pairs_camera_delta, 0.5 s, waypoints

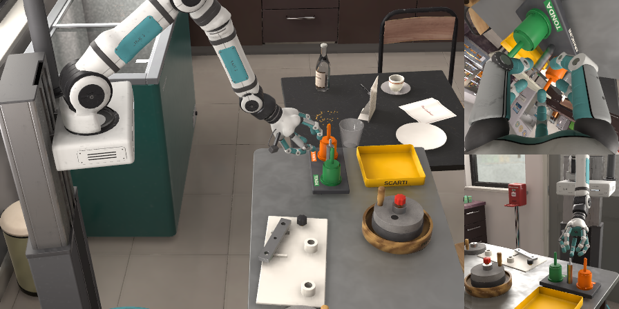R 239 -42 2159, 73 49 48, -10 -62 78, 54, tips 0 -35 146, 33 -11 147, 21 28 147, -20 28 147, -33 -11 147. Base. Camera 1340, -4 -82 -57

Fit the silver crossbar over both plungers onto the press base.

position x=-32 y=+59 z=-58 rotation rx=+17.8 ry=+11.2 rz=+26.5 thumb thumb_x=+0 thumb_y=+0 thumb_z=+0 index index_x=+0 index_y=+0 index_z=+0 middle middle_x=-1 middle_y=+0 middle_z=+0 ring ring_x=+0 ring_y=+0 ring_z=+0 little little_x=+0 little_y=+0 little_z=+0 | base forward=+0 left=+0 turn_left=+0.0
